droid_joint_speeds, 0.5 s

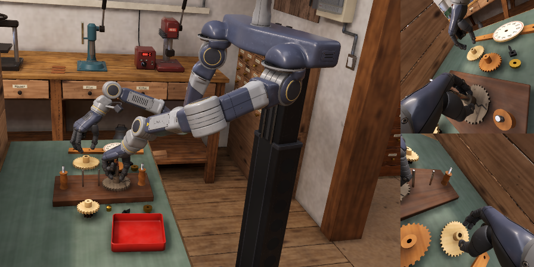R joints 31 23 -16 88 23 -77 -26, 540 -290 84, -1 0 -100, 97 23 -1, 33, tips 15 23 124, 24 71 126, 6 71 125, -10 41 65, -22 39 59. L joints 13 80 -115 82 58 -31 39, 487 -71 69, 0 0 -100, -61 79 0, 17, tips 15 -29 124, 24 -61 125, 6 -62 125, -10 -40 64, -21 -39 57. Torso joints 693. Base. Camera 870 1187 777, -44 -81 -38, -89 45 9

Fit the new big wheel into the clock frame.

[0.00, 0.00, 0.00, -0.01, 0.00, 0.01, 0.00, 0.65, 0.000, 0.000, 0.000, 0.000, 0.000, 0.000, 0.000, 0.000, 0.000, 0.000, 0.000, 0.000, 0.000, 0.000, 0.000, 0.01, 0.04, 0.02, 0.03, 0.04, -0.02, -0.02, 0.97, -0.001, 0.002, 0.001, 0.000, 0.002, -0.002, 0.000, 0.000, 0.000, 0.000, 0.000, -0.008, -0.001, -0.001, -0.004, 0.000, 0.000, 0.000, 0.000]
